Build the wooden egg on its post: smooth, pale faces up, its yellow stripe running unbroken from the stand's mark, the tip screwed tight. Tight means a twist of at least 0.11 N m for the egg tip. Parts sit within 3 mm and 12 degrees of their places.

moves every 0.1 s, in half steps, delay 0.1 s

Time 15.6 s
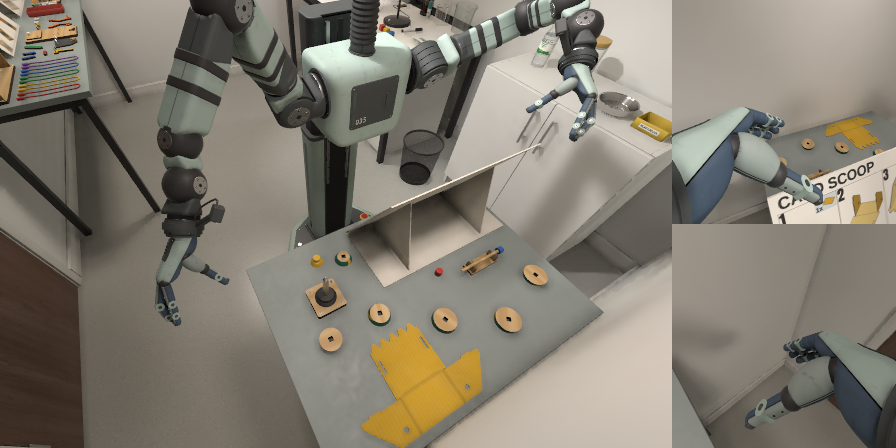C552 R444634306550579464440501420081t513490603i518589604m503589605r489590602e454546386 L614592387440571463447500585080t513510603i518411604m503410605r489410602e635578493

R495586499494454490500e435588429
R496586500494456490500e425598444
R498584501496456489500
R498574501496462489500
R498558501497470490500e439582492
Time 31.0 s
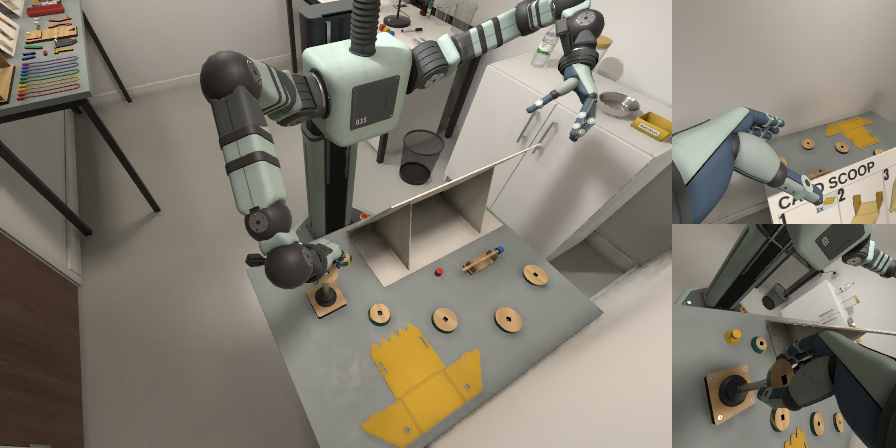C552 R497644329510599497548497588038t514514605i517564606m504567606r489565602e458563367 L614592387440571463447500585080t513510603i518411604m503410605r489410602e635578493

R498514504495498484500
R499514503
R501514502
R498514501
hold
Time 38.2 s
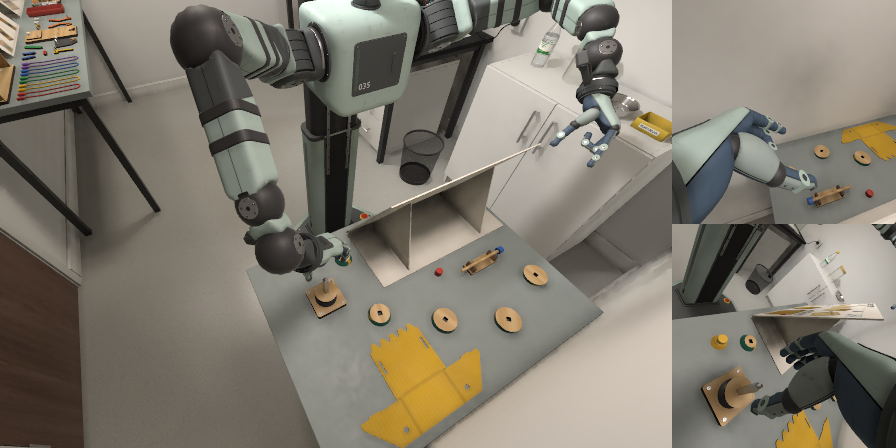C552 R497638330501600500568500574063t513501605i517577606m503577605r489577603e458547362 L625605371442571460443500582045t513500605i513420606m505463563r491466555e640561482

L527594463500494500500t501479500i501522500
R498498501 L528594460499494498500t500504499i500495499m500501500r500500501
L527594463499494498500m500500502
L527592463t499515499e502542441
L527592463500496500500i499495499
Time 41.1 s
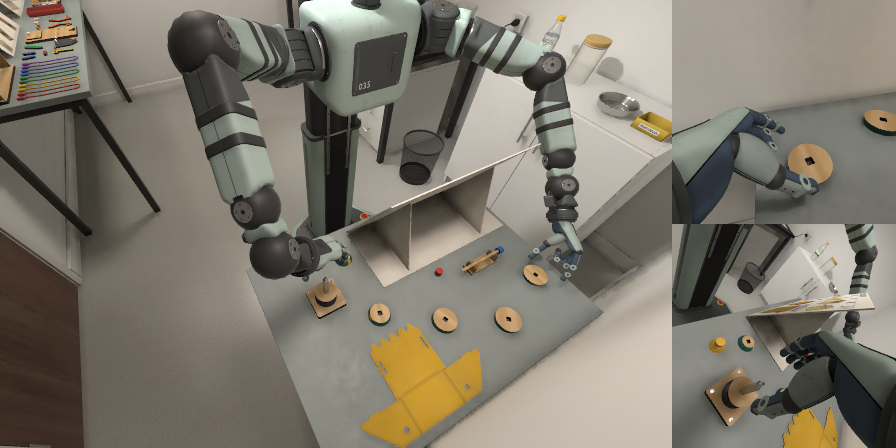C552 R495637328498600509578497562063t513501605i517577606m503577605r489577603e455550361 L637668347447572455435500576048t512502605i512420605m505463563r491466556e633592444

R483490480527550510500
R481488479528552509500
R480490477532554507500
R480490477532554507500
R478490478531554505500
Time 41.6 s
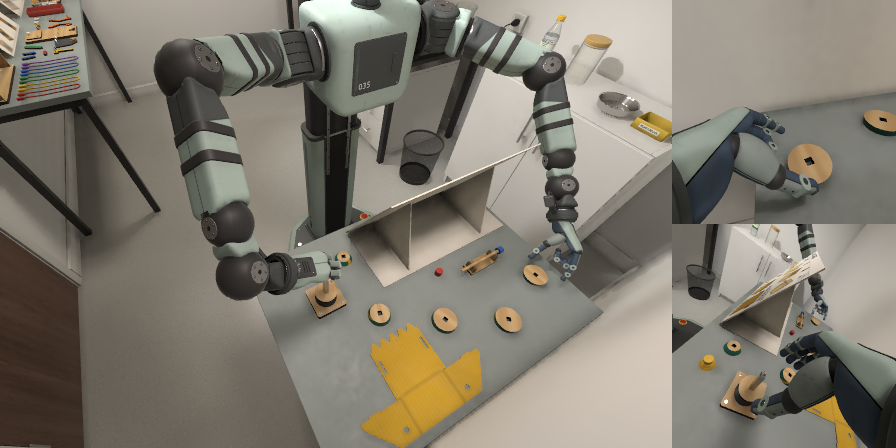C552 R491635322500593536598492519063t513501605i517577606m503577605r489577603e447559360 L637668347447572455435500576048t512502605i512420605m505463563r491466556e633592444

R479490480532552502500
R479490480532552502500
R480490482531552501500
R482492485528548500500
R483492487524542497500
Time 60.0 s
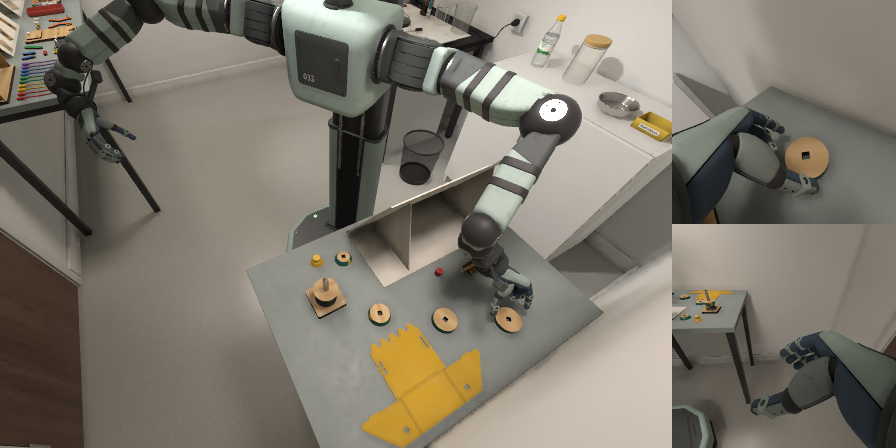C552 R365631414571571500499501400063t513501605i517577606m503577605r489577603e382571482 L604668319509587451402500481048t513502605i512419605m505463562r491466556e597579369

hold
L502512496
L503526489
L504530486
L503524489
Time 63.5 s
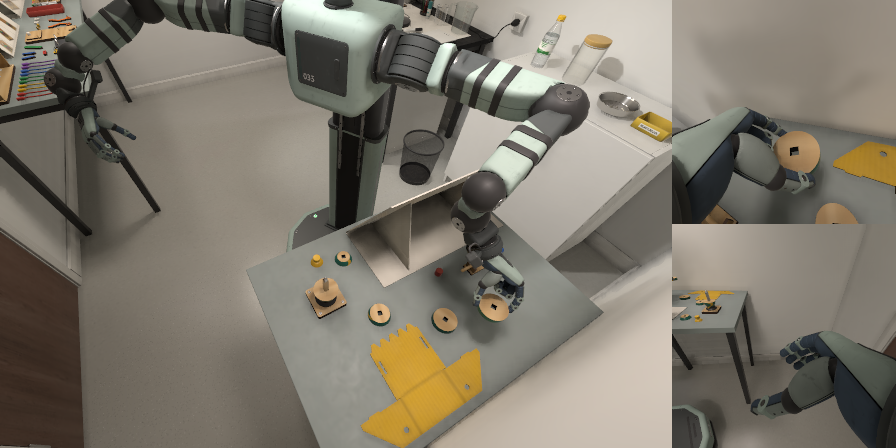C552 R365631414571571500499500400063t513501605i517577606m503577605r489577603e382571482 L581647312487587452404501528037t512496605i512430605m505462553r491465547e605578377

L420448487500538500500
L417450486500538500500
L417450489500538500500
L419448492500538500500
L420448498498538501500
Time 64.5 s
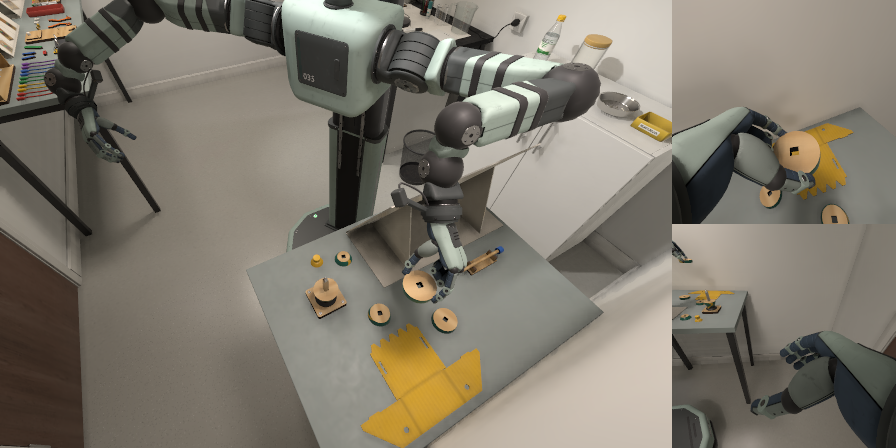C552 R365631414571571500499500400063t513501605i517577606m503577605r489577603e382571482 L537620312459587472444501583037t512496605i512430605m505462553r491465547e599566372

L429452542500538500500
L431450545498538501500
L431450548500538500500
L432450547501538502500
L430448546501538502500
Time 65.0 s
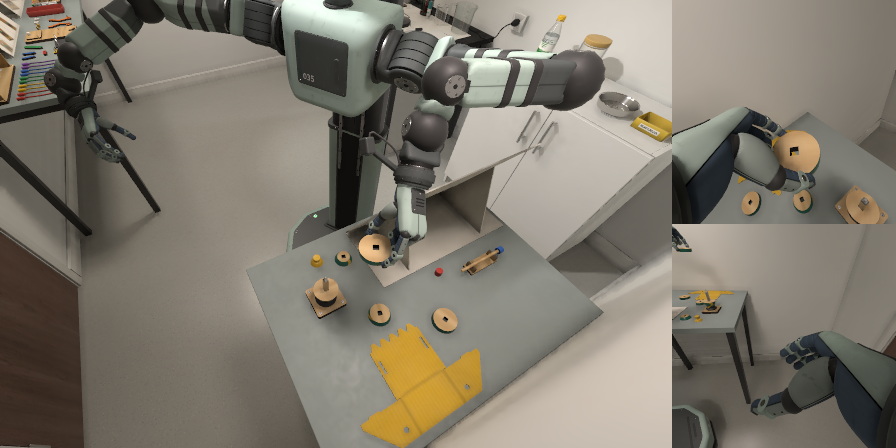C552 R365631414571571500499500400063t513501605i517577606m503577605r489577603e382571482 L517608324452587488476501597037t512496605i512430605m505462553r491465547e596559371

L430450546500538500500
L431450545500538500500
L431452545500538500500
L438456541500534500500
L450462534500528500500e476482491
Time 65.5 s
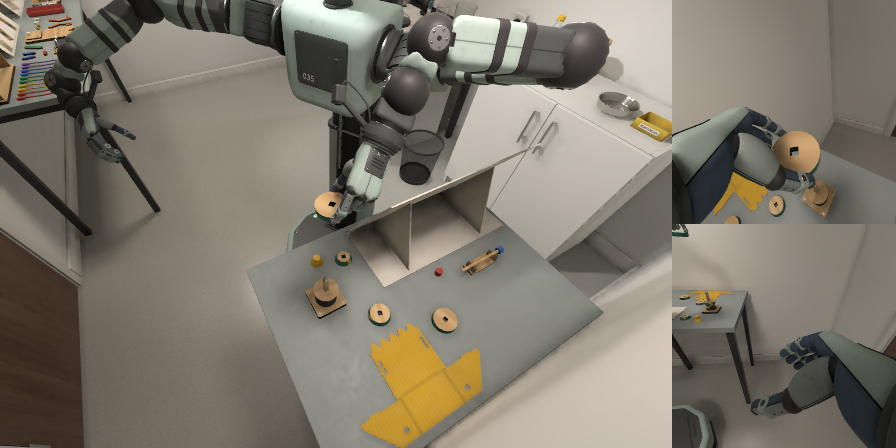C552 R365631414571571500499500400063t513501605i517577606m503577605r489577603e382571482 L499595336451587505510500600037t512496605i512430605m505462553r491465547e589550370

L473476521501518502500e487494494
hold
hold
hold
hold
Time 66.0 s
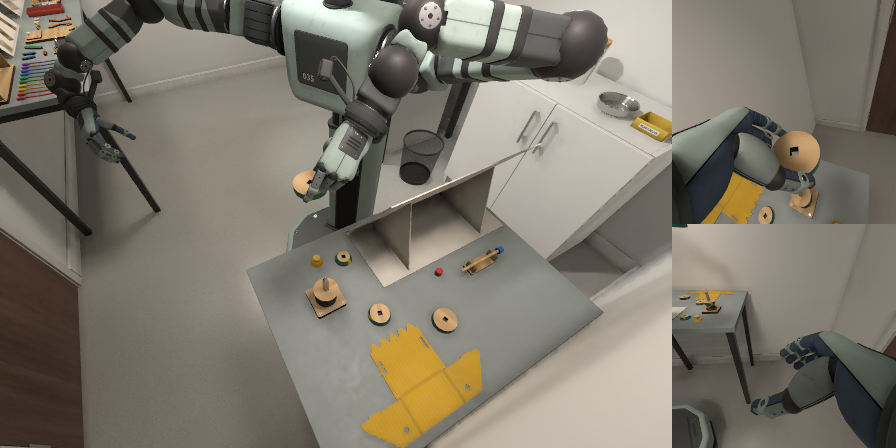C552 R365631414571571500499500400063t513501605i517577606m503577605r489577603e382571482 L493591339452587510520500598037t512496605i512430605m505462553r491465547e588549370

hold
B500498502
B499493511
B499486524
B498479538
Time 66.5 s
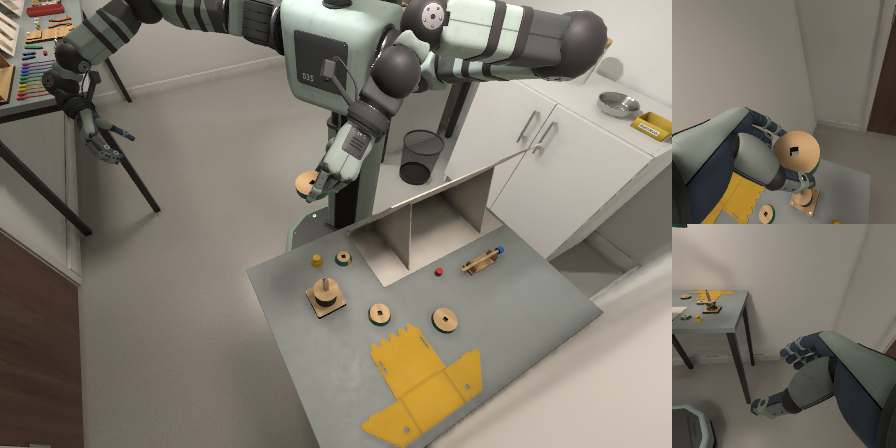C552 R365630411571571502503500400063t513501605i517577606m503577605r489577603e380571479 L496591340451587509517500599037t512496605i512430605m505462553r491465547e589549374

B498472549
B498466560
L498498504 B499461568
B498458574
B498456577
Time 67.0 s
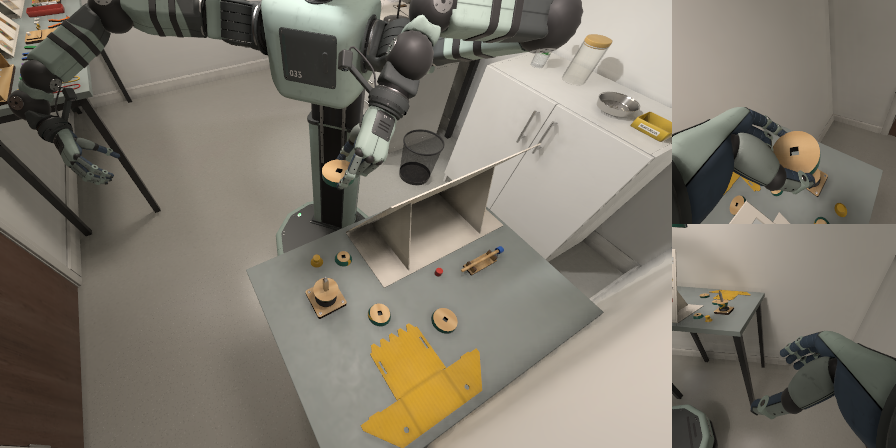C552 R364631389569571518524500403063t513501605i517577606m503577605r489577603e365571459 L508591349450587498495500600037t512496605i512430605m505462553r491465547e591549402

B498455579
B499456578
B499457576
B499460570
B498465561
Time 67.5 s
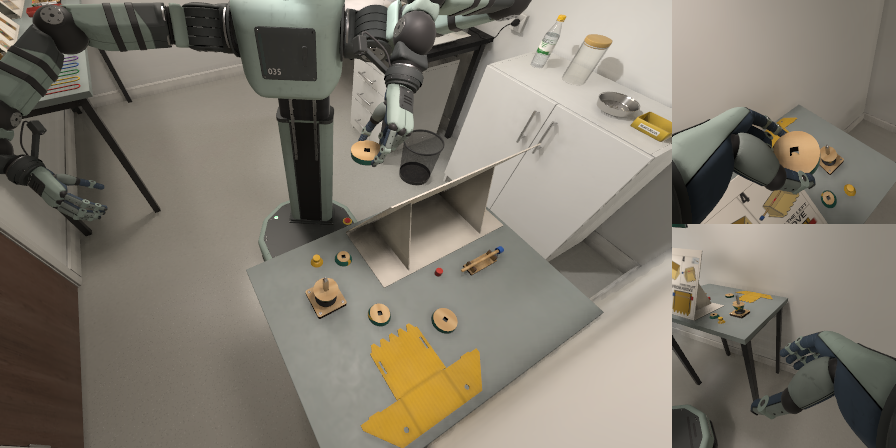C552 R371631363561571536550500414063t513501605i517577606m503577605r489577603e352571430 L520591364453587484468500595037t512496605i512430605m505462553r491465547e586549438

B498471553
B498477542
B499484529
B499491515
hold
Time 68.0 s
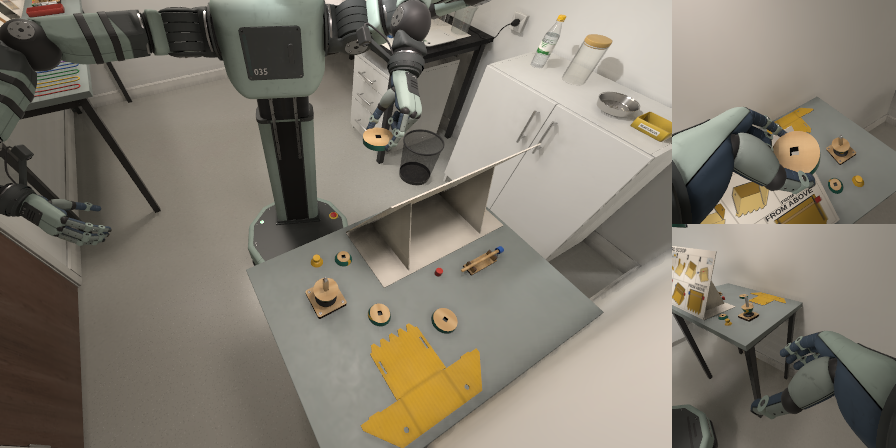C552 R377631351556571544561500421063t513501605i517577606m503577605r489577603e349570415 L524591372456587478455500589037t512496605i512430605m505462553r491465547e580549455

hold
hold
L481514500500496500500
L458532492498492501500
L435550485498488501500
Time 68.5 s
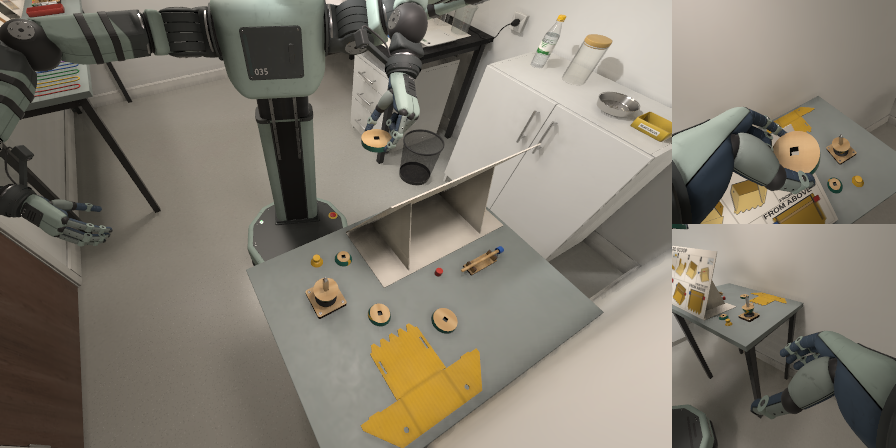C552 R378630351556571544561500421063t513501605i517577606m503577605r489577603e349571415 L521594371456587476453500588037t512496605i512430605m505462553r491465547e578547451

L424560482500484500500
L420566478500482500500
L424568473500482500500
L438572462500484500500e409504396
L454574450500484500500e417528407
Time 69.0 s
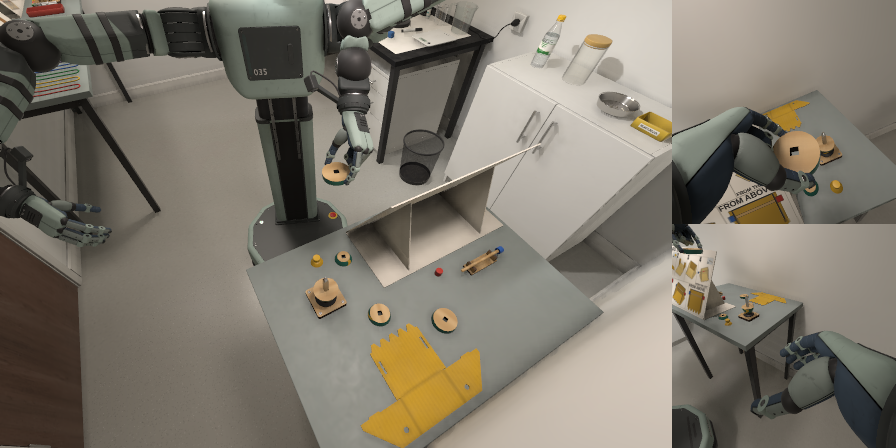C552 R377631351556571544561500421063t513501605i517577606m503577605r489577603e349570415 L501612364460587470440500580037t512496605i512430605m505462553r491465547e556540425

L475576438498484501500
L492574428498484501500
L508568423498484501500
L518566420500482500500
L519562419500484500500
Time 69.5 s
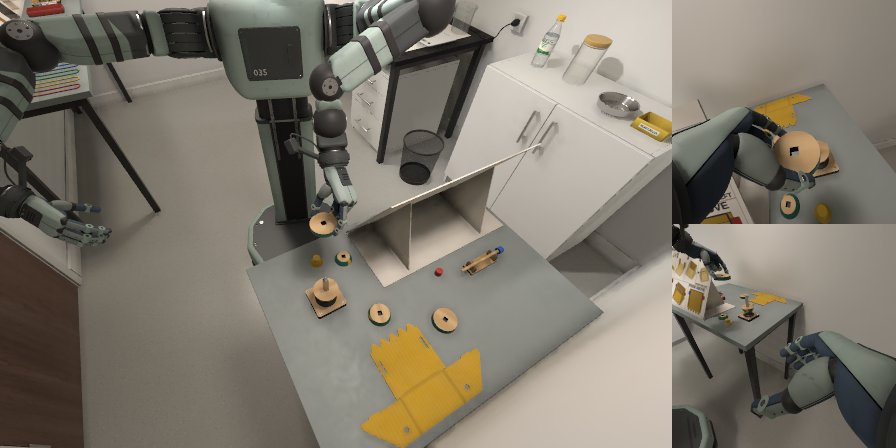C552 R377631351556571544561500421063t513501605i517577606m503577605r489577603e349570416 L499632344465587465429500570037t512496605i512430605m505462553r491465547e542552409

L514558422498486501500
L504546435498488501500
L495532452500490500500
L496514474
hold
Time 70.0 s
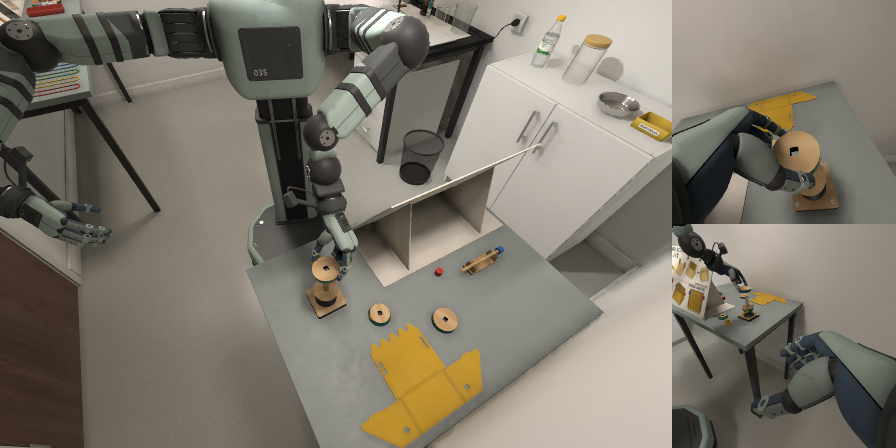C552 R377631351556571544561500421063t513501605i517577606m503577605r489577603e349570416 L499643329468587462423499563037t512496605i512430605m505462553r491465547e533562403

hold
L502498503
L501500502498498501500
L500510504
L500518507499500503500
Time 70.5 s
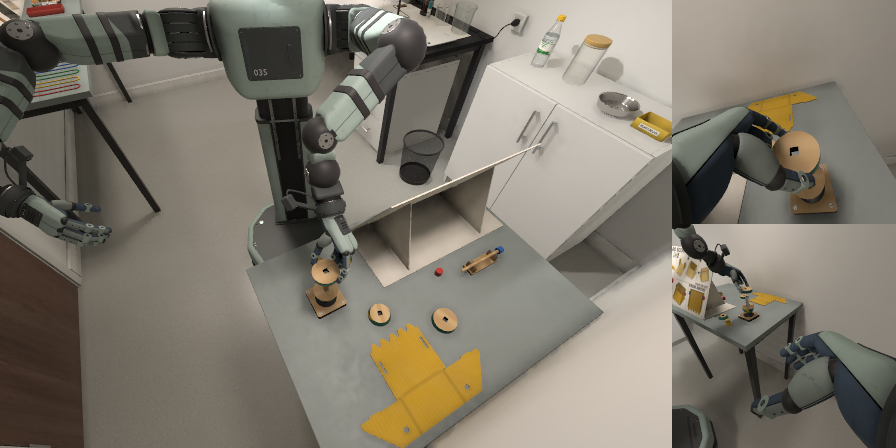C552 R377631351556571544561500421063t513501605i517577606m503577605r489577603e349570416 L499644329468586461422500563037t512496605i512430605m505462553r491465547e533563402

L501520506
L502516503498500501500
L504516502
L502518503
L501520502
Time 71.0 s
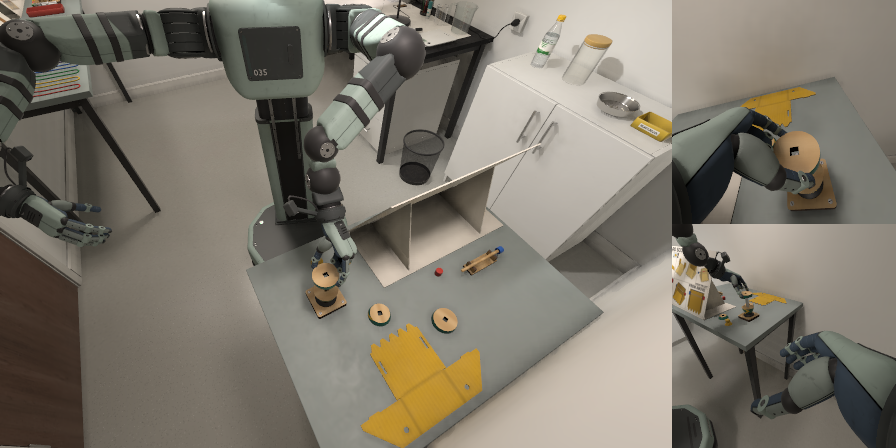C552 R377631351556571544561500421063t513501605i517577606m503577605r489577603e349570416 L499649329467586461422499563037t512496605i512430605m505462553r491465547e533566402

L501520502
L501526502
L502532503
L502534503
L501532502
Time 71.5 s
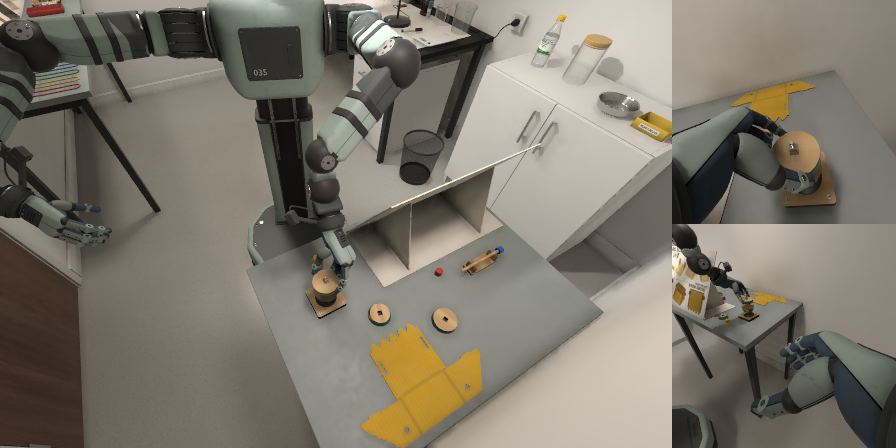C552 R377631351556571544561500421063t513501605i517577606m503577605r489577603e349570416 L499657329467586461422499563037t512496605i513430605m505462553r491465547e532571401

L501526502
L502518503
hold
hold
L501498502
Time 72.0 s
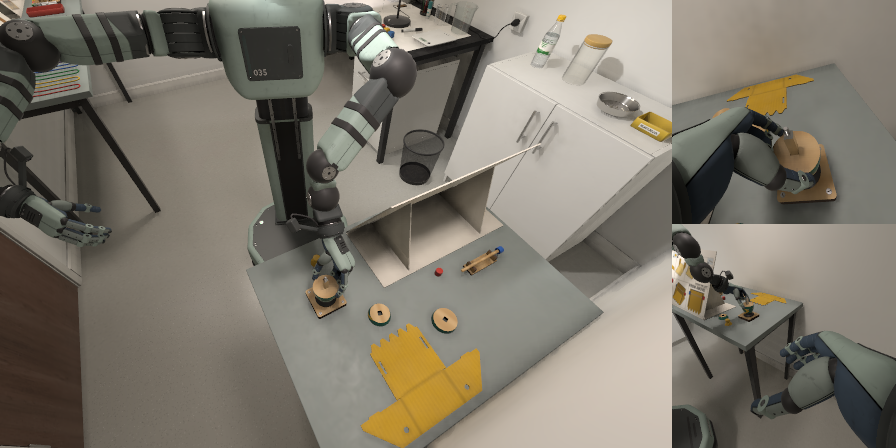C552 R377631351556571544561500421063t513501605i517577606m503577605r489577603e349570416 L499661329467586460422499563037t512496605i513430605m505462553r491464547e531574400

hold
Lt501491500i501509500r500499500
Lt500497500i500503500
Lt500501500i500499500r500501500
Lr500501500
Lt500501500i500499500
Lt500501500
Lt500503500i500497500
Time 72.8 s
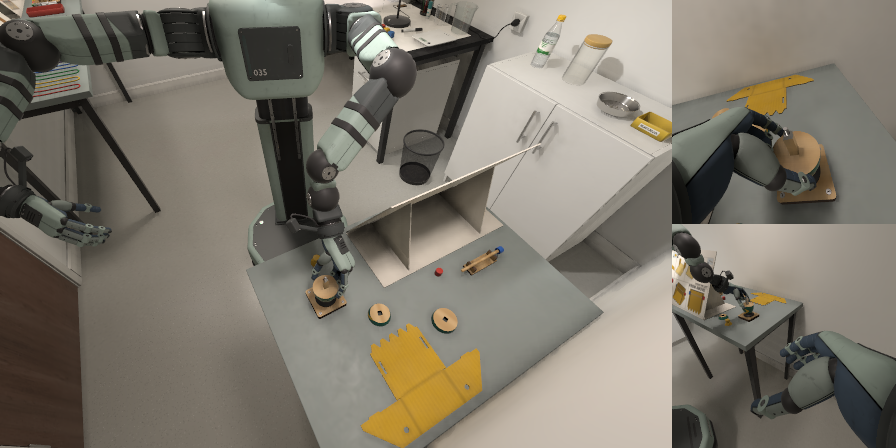C552 R377631351556571544561500421063t513501605i517577606m503577605r489577603e349570416 L499661329467586461422499563040t512498605i512428605m505462553r491465547e531574400

Lt500506500i500492500m500501503r500500502
Li500491500m500501506r500501504
Lm500502506r500500506
Lt501500500m500500506r500501505
Lt500498500m500500504r500501504
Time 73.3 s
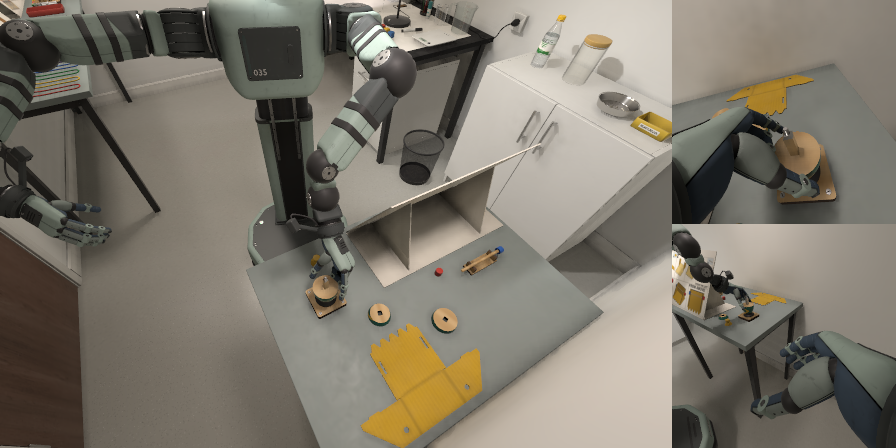C552 R377631351556571544561500421063t513501605i517577606m503577605r489577603e349570416 L499661329467586460422499563050t512504605i512419605m505464559r491466552e531574400

Lt500498500r500501503
hold
Lm500500501
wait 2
L504498502
L505498504
hold
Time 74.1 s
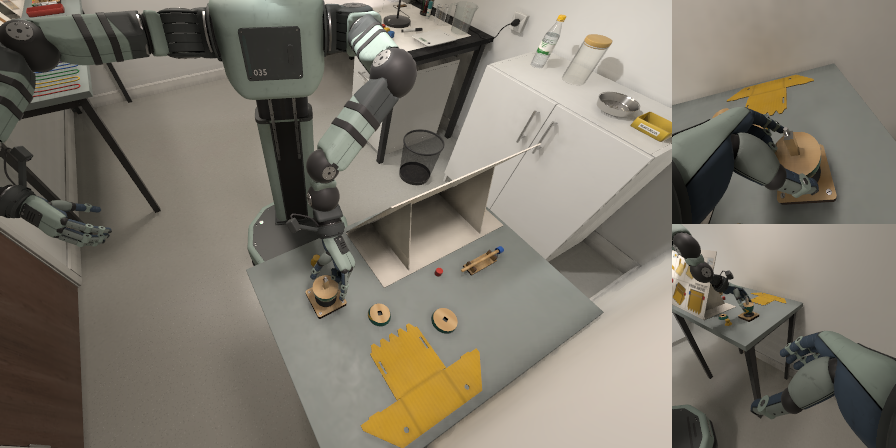C552 R377631351556571544561500421063t513501605i517577606m503577605r489577603e349570416 L499661329467586461422499563048t512502605i512419605m505464562r491467555e531574400

hold
hold
L505474509e514492504
L508448518500502500500e526472508
L510424533497510502500e544446520
L508416549496518505500
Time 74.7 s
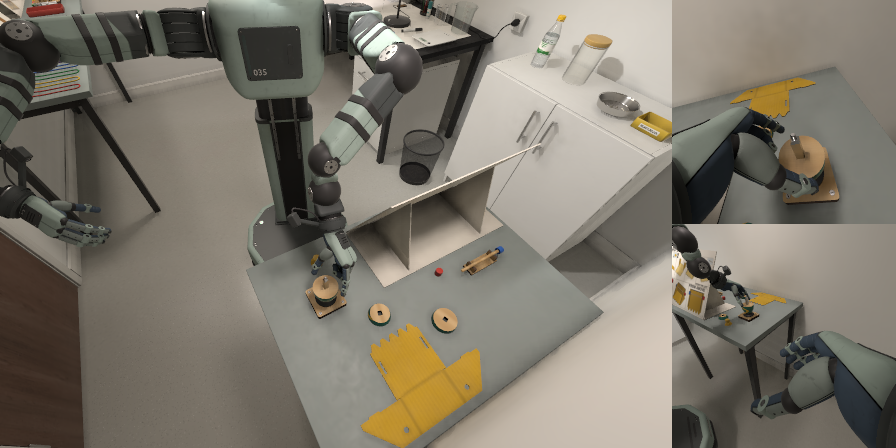C552 R377631351556571544561500421063t513501605i517577606m503577605r489577603e349570416 L500654332467586461423499564048t512502605i512419605m505464562r491467555e537567403

L502414562494524506500
L494416569494526506500
L488422574494526506500
L487426577495526508500
L494426576495526508500
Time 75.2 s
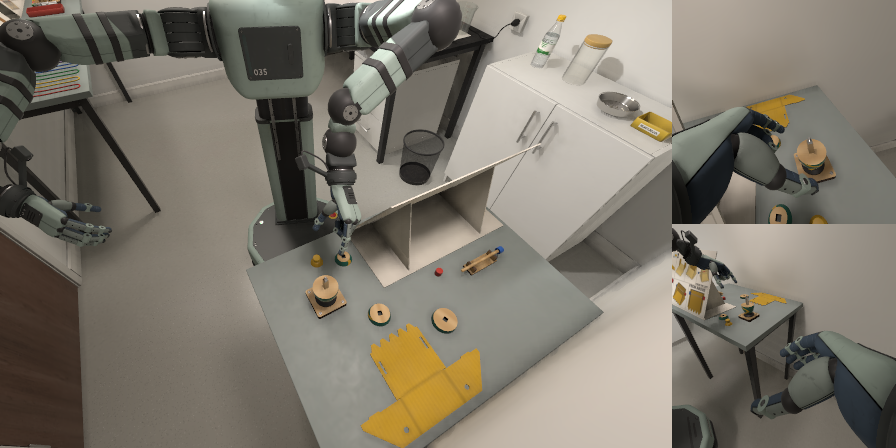C552 R377631351556571544561500421063t513501605i517577606m503577605r489577603e349570416 L498632348454582465438500579048t512502605i512419605m505464562r491467555e553552416

L506422573495526508500
L524418567495526508500e588492594
L540418560496526509500
L559422544496526509500
L570426533496526509500
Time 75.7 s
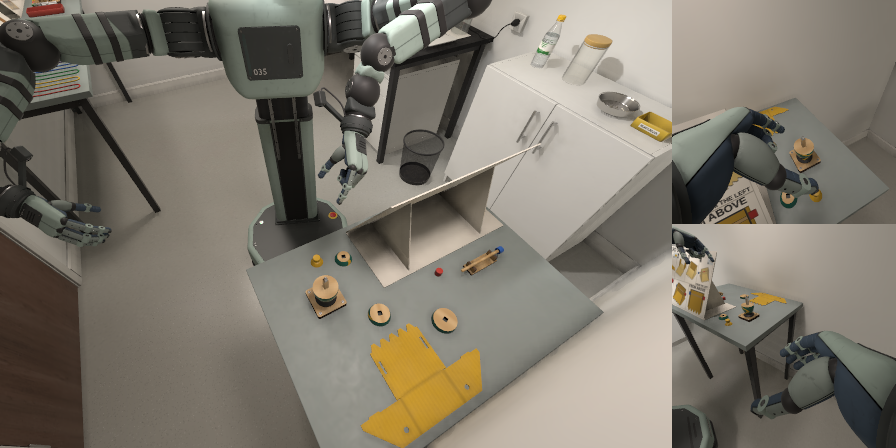C552 R377631351556571544561500421063t513501605i517577606m503577605r489577603e349570415 L503611365442577473458500591048t512502605i512419605m505464562r491467555e576551442

L578428526498526508500
L579430523498524508500
L571438518498522508500
L559450517499518505500
L534470510499512503500
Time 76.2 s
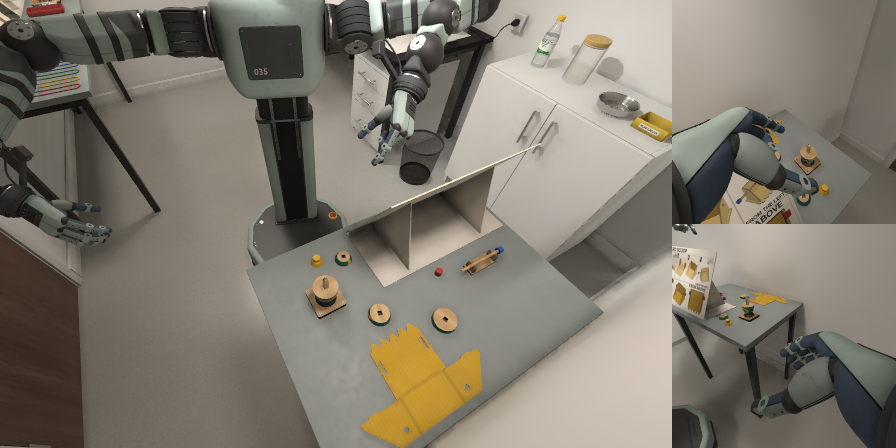C552 R377631351556571544561500421063t513501605i517577606m503577605r489577603e349571415 L522594371432571485478500598048t512502605i512419605m505464562r491467555e586562464

L512488505
hold
hold
hold
hold
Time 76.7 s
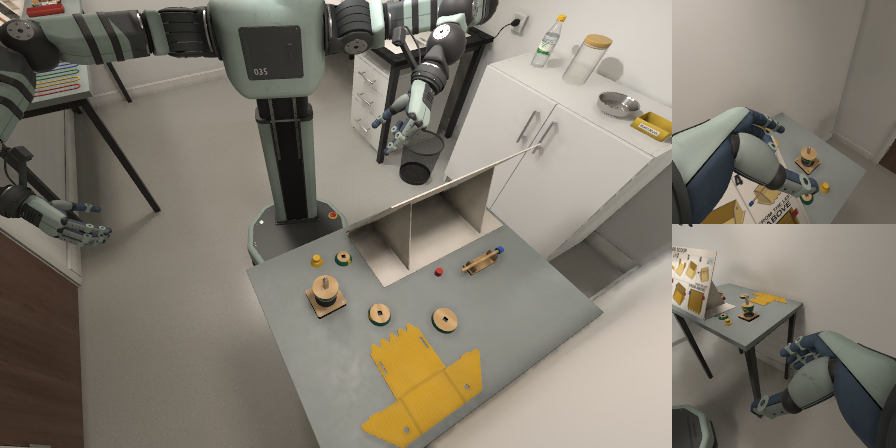C552 R377631351556571544561500421063t513501605i517577606m503577605r489577603e349571415 L525591372431571487481500598048t512502605i512419605m505464562r491467555e587563465

hold
L499500503
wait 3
B501499504
B503498512
B506497524
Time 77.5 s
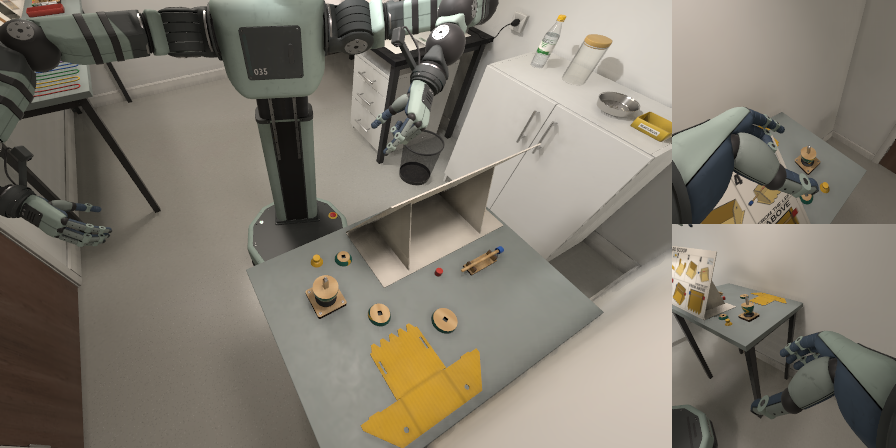C552 R378631350555571544562500422063t513501605i517577606m503577605r489577603e350571413 L525591372431571486481500598048t512502605i512419605m505464562r491467555e586563466

B510496536
B513495548
B516494559
B518493567
B520493573
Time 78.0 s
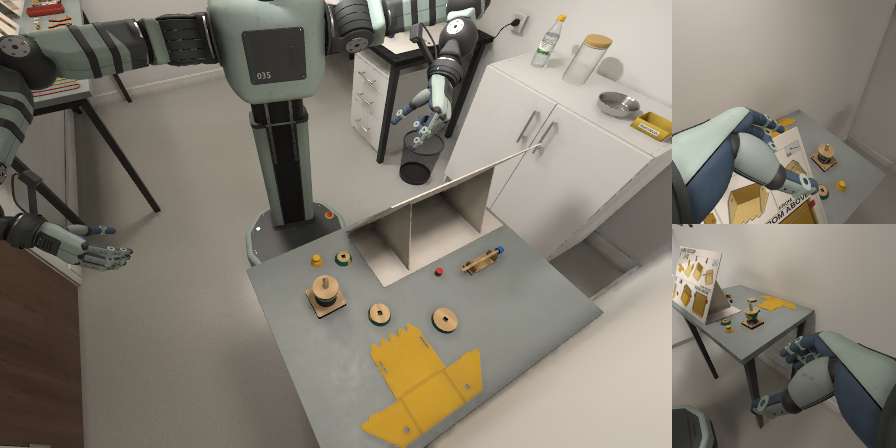C552 R399631332547571553574500433063t513501605i517577606m503577605r489577603e363571387 L541591377434571475465500594048t512502605i512419605m505464562r491467555e586563482

B521493577
B522493579
B522492579
B521492576
B519493572
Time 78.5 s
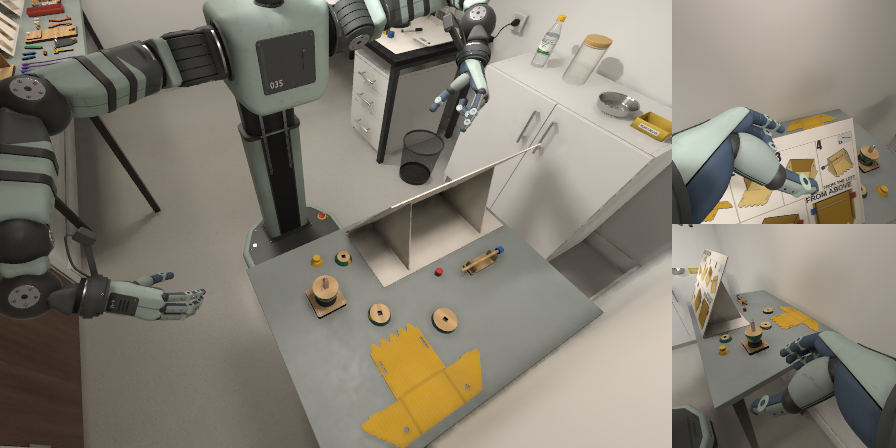C552 R442631310531571564590500456063t513501605i517577606m503577605r489577603e392571352 L566591393443571458440500580048t512502605i512419605m505464562r491467555e579563505

B517494565
B515495556
B513495547
B510496535
B506497522
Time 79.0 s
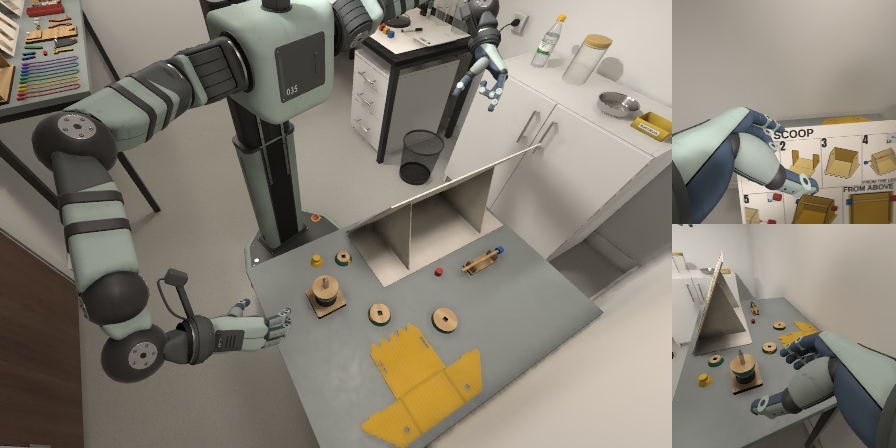C552 R477631301517571569597500476063t513501605i517577606m503577605r489577603e417570334 L581591409453571447425500566048t512502605i512419605m505464562r491467555e571563520

hold
hold
hold
hold
hold
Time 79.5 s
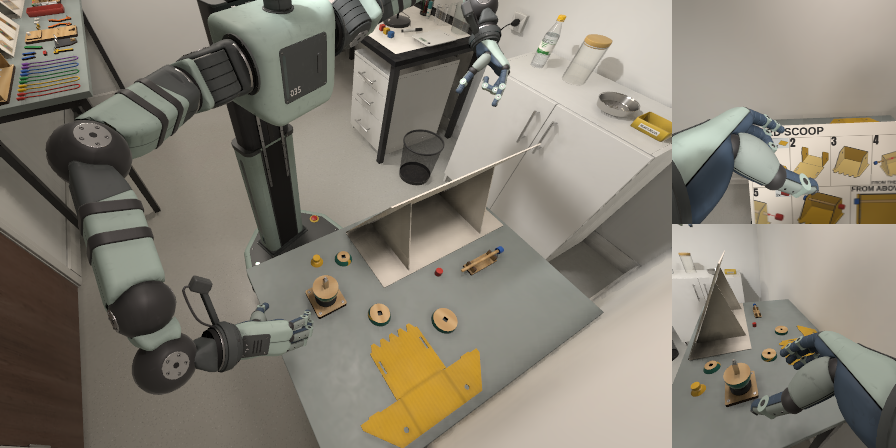C552 R481630301515571569598500478063t513501605i517577606m503577605r489577603e419570332 L582591411455571446423500564048t512502605i512419605m505464562r491467555e571563521

hold
hold
hold
hold
Ri500501500
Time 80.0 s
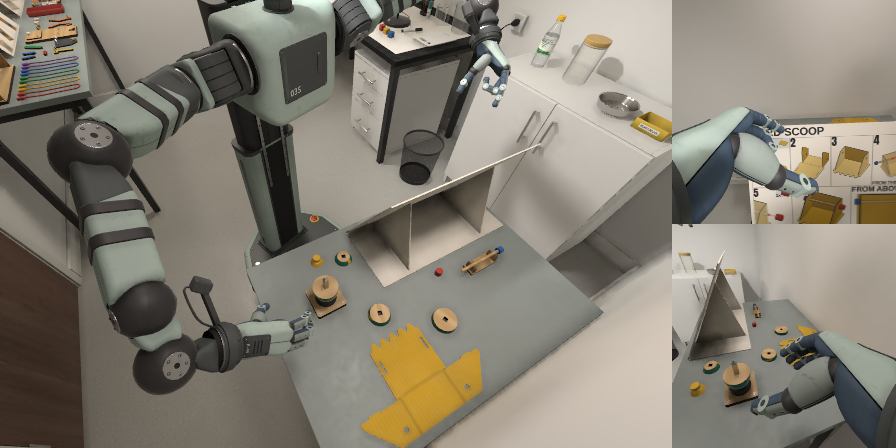C552 R481631301515571569598500478063t513501605i517577606m503577605r489577603e419570332 L582591410455571446423500564048t512502605i512419605m505464562r491467555e571563521

Rt500497500i499504500m500489497r501495499
Rt500493499i497508499m500470485r501475492
Rt500490499i496510499m501464469r502459473
R499498503t500491498i497508498m502472462r502465459
Ri498504499r502481466
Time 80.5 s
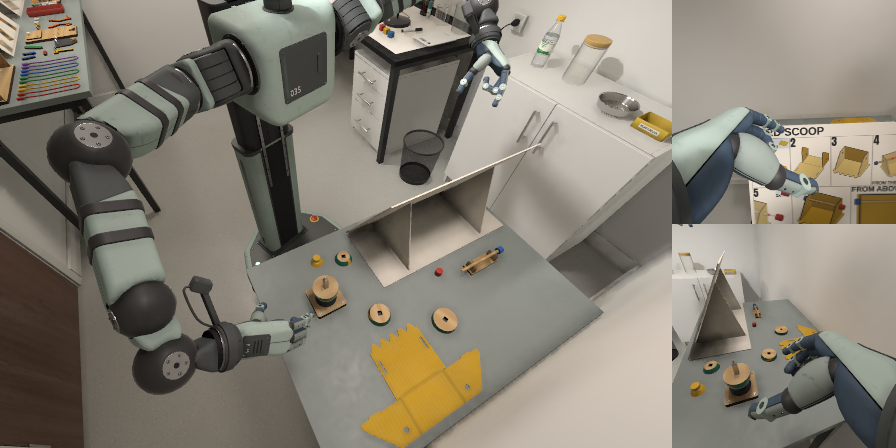C552 R482631301515571569598500478059t513493604i514586605m504543583r490543586e419571332 L582591410455571446423500564048t512502605i512419605m505464562r491467555e571563521

hold
Rm500500496r500499494
Rm500500498r500500495
Rt500505501i500499500r500501496
R517506506500506500500t500508501i500496501
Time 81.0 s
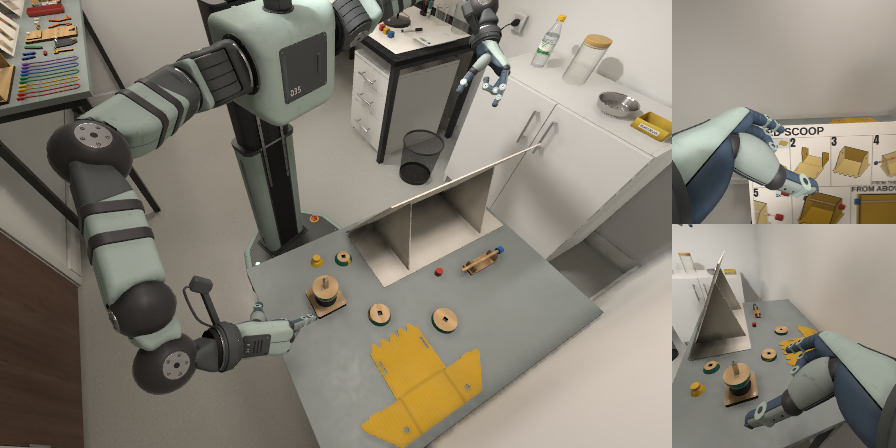C552 R482631301515571569598500478060t513490603i513589604m505537563r492533557e419571332 L582591410455571446423500564048t512502605i512419605m505464562r491467555e571563521

R543514510500516500500t500507501i500495501
R568524513500526500500t500504501i500495501
R586530516498534501500i500496501
R595534519497536499500
R597534519497538499500
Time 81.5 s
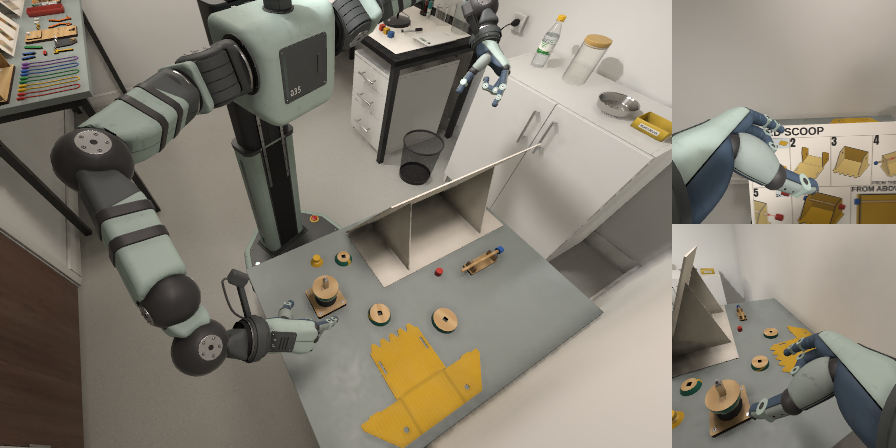C552 R498636303528571565591501459049t513497605i513582605m505536562r492534556e419575332 L582591410455571446423500564048t512502605i512419605m505464562r491467555e571563521

R598534521497538499500
R601534522497538499500
R601536522499538498500
R600536520500540500500
R600534520498540501500
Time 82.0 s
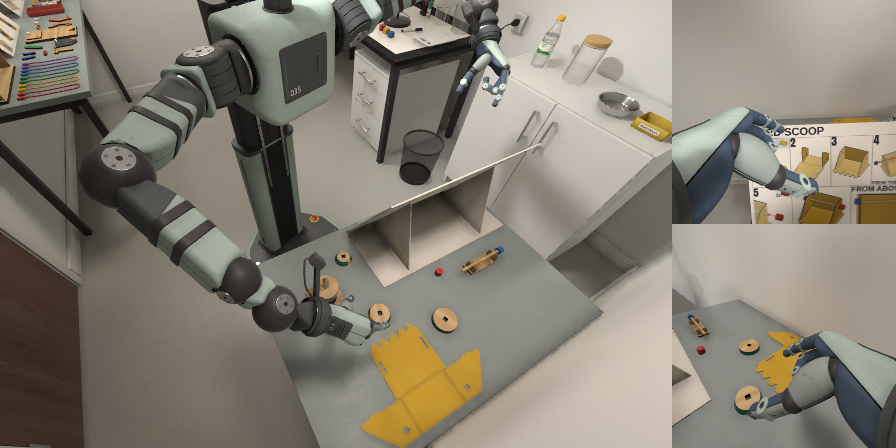C552 R524646307548571552573500432049t513497605i513581606m505536562r492534556e429580330 L582591410455571446423500564048t512502605i512419605m505464562r491467555e571563521

R598534521497538499500
R598538521497538499500
R596544520498538501500e594540510
R591550521498538501500
R584558520498538501500
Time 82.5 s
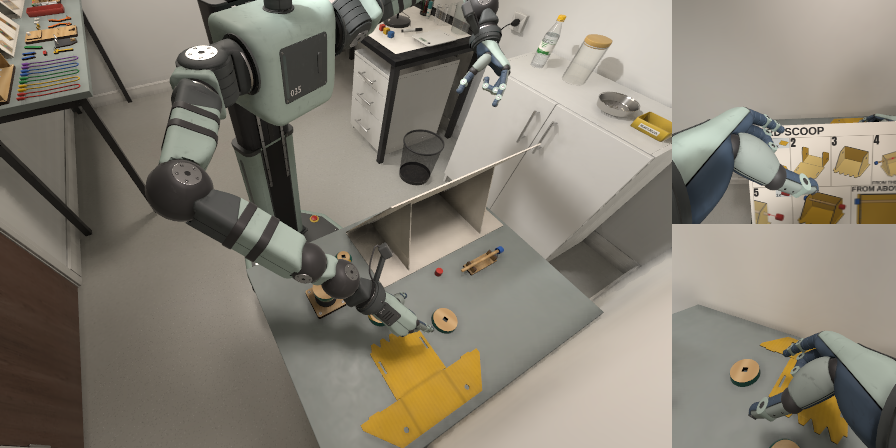C552 R551656311562572532546501411049t513497605i513581606m505536562r492534556e451588331 L582591411455571446423500564048t512502605i512419605m505464562r491467555e571563521

R563556516497530499500
R538550513497522499500
R515532505
R504512502500504500500
hold
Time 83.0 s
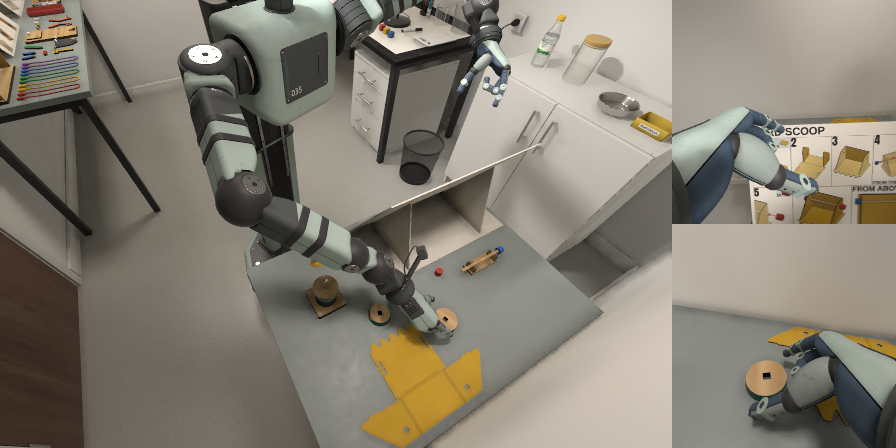C552 R563668313567572519527500404049t513497605i513581606m505536562r492534556e464596336 L582591411455571446423500564048t512502605i512419605m505464562r491467555e571563521

hold
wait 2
R497498499
R498498497
hold
R497498499
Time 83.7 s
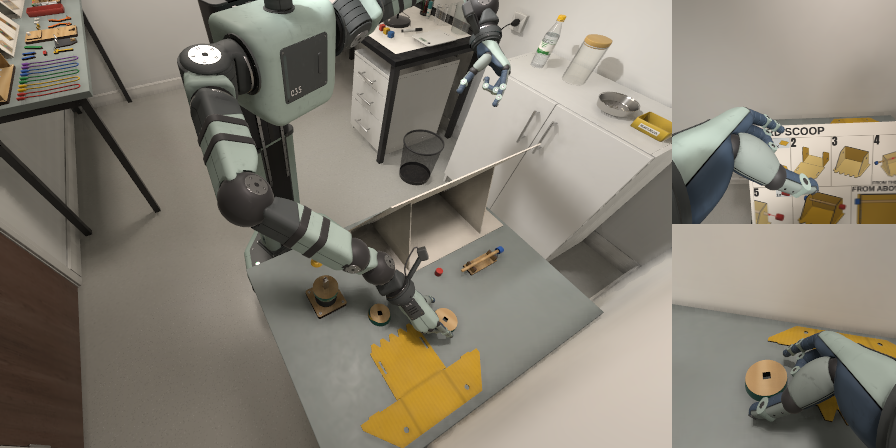C552 R563668313567572519527500404049t513497605i513581606m505536562r492534556e465596337 L582591411455571446423500564048t512502605i512419605m505464562r491467555e571563521

hold
hold
R504508500
R513516502499502498500
R515520505
R512516505
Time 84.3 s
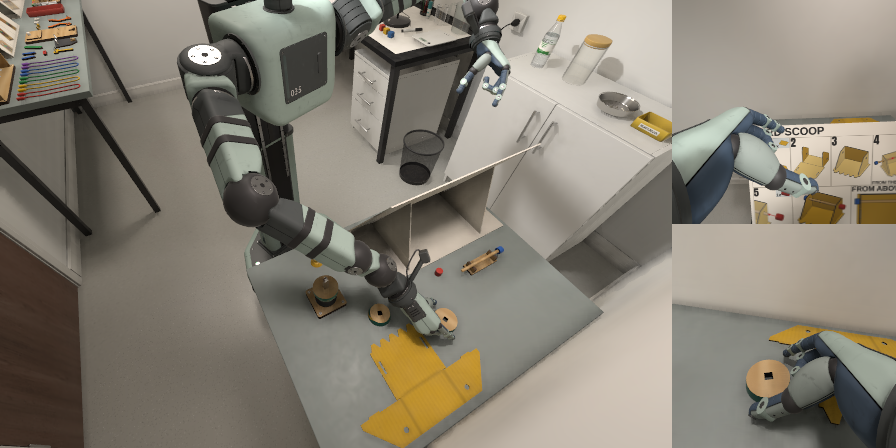C552 R565671313567572518526500404049t513497605i513581606m505536562r492534556e467599338 L582591411455571446423500564048t512502605i512419605m505464562r491467555e571563521

R506508503
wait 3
Rt500503500i500498500
Rt500504500i500496500
hold
Rt500504500i500497500
